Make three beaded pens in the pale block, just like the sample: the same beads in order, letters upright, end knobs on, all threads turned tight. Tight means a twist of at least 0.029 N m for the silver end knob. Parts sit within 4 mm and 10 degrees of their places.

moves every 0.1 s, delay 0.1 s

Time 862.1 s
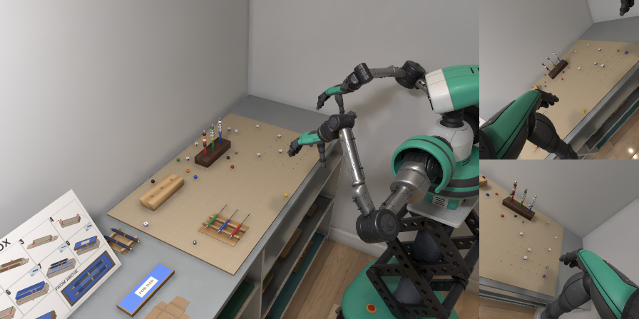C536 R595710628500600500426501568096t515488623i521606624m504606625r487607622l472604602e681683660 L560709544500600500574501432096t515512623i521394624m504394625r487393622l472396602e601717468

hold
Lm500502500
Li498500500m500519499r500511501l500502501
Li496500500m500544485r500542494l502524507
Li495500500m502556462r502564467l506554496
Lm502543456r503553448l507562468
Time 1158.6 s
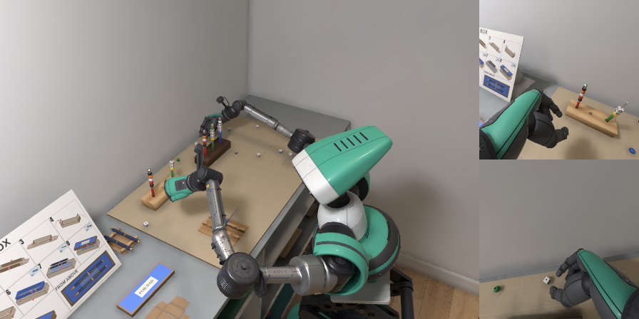C536 R458759657453571448437515577011t515528624i515565626m506543574r490540566l478539559e566741617 L445730528487576564598498522012t515472625i515435626m506456574r490460566l478461559e499718423

hold
R491503496
R483507492
R482512491
R487514493
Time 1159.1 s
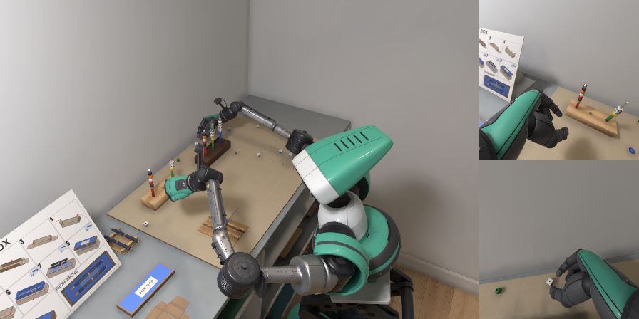C536 R455760655453571448437515576011t515528624i515565626m506543574r490540566l478539559e563741616 L445730528487576564598498522012t515472625i515435626m506456574r490460566l478461559e499718423

R492513495
R497510497
R499506498
hold
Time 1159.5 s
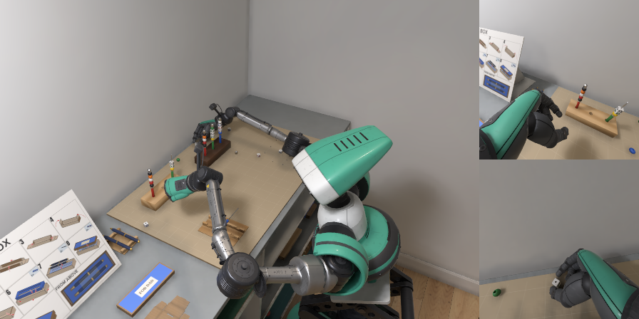C536 R451766653453571448437515577011t515528624i515565626m506543574r490540566l478539559e560743614 L445730528487576564598498522012t515472625i515435626m506456574r490460566l478461559e499718423

hold
R500501500
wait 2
Rt500505500i500495500
hold
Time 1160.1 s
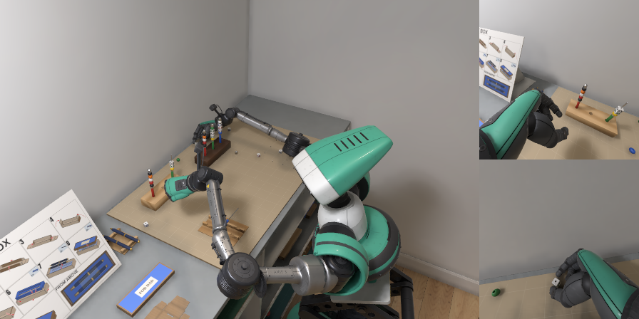C536 R451766653452571448437514577010t515528624i515565625m506543574r490540566l478539559e560743614 L445730528487576564598498522012t515472625i515435626m506456574r490460566l478461559e499718423

R500500499i500494500
R500500499t500505500i501493500
Ri501494500
R500498500t500502499i501496498
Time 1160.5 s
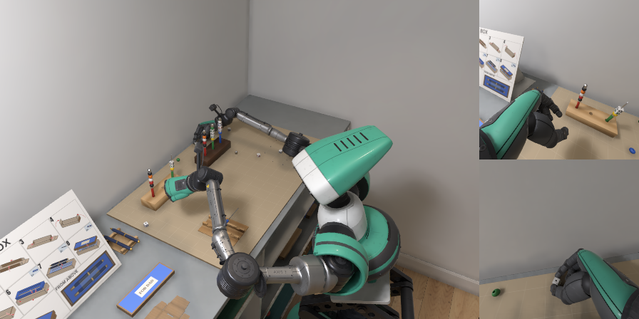C536 R450766653453571448437514577003t515533625i516560626m506543574r490540566l478539559e560743614 L445730528487576564598498522012t515472625i515435626m506456574r490460566l478461559e499718423

R500491500t501506498i501492497m500500498r500501498l501501498
R501482500t500505498i500495498m500500497r500500497
R504472499500499500500i500497499l501500497
R507465498501498500500m500500497r500500497l500500498
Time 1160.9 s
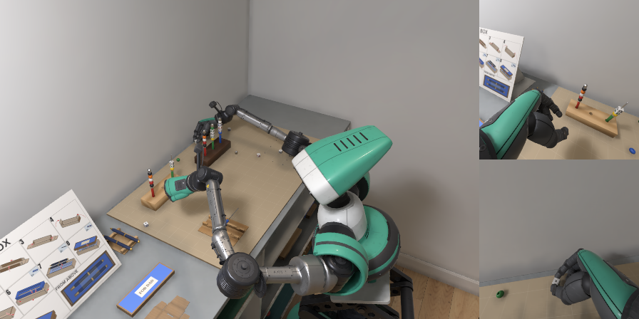C536 R451761653453571448437515576003t515533624i516559626m506543572r490540564l479540558e559742614 L444730528487576564598498522012t515472625i515435626m506456574r490460566l478461559e499718423

R510458498501497501500t501504499m500500497l500500498
R512453497501497501500
R513451497501497501500e503477501
R513451497501497501500
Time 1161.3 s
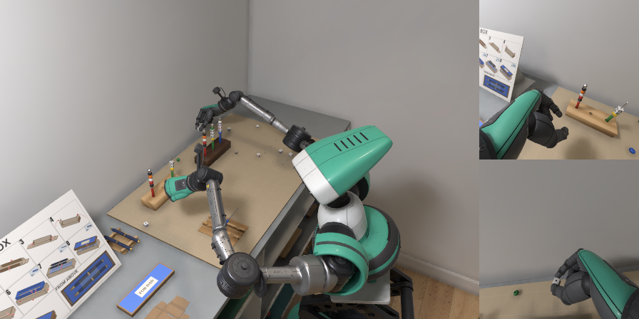C536 R455743652454571447434513574003t515534624i516559626m506544569r490540562l479540556e560735615 L445730528487576564598498522012t515472625i515435626m506456574r490460566l478461559e499718423

R514450497501496501500
R513451496500496501500
R511451493501496501500
R510453488501496501500
